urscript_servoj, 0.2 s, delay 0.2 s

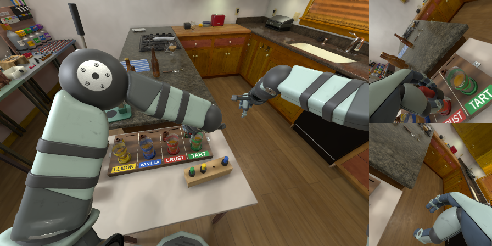R joints 129 16 50 77 52 -10 -27, 637 -132 250, 0 1 -100, 100 1 0, 46, tips 12 10 104, 20 68 106, 6 68 106, -9 34 55. L joints 136 1 52 105 68 -7 34, 505 74 192, -1 0 -100, -87 -50 0, 22, tips 13 -22 104, 20 -56 105, 5 -56 105, -8 -35 48. Torso joints 746. Base. Camera 135 17 641, 68 16 -71, 22 -98 0
servoj([2.2519, 0.2825, 0.8804, 1.3429, 0.9009, -0.1766, -0.4628]) # right
rq_move(110) # right
set_thumb([0.012, 0.010, 0.104]) # right
set_index([0.020, 0.068, 0.106]) # right
set_middle([0.006, 0.068, 0.106]) # right
set_ring([-0.009, 0.034, 0.055]) # right
servoj([2.3667, 0.0094, 0.9153, 1.8269, 1.1896, -0.1146, 0.5946]) # left
rq_move(186) # left
set_thumb([0.013, -0.022, 0.104]) # left
set_index([0.020, -0.056, 0.105]) # left
set_middle([0.005, -0.056, 0.105]) # left
set_ring([-0.008, -0.035, 0.048]) # left
set_torso([0.746])
set_base([0.000, 0.000, 0.0000])

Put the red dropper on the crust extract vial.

set_index([0.020, 0.069, 0.106]) # right
servoj([2.3698, -0.0364, 0.6333, 1.5485, 1.2119, -0.3823, 0.6837]) # left
rq_move(233) # left
set_thumb([0.015, -0.038, 0.100]) # left
set_index([0.019, -0.049, 0.103]) # left
set_middle([0.005, -0.049, 0.102]) # left
set_ring([-0.008, -0.035, 0.047]) # left
set_base([0.000, 0.000, 0.0001])
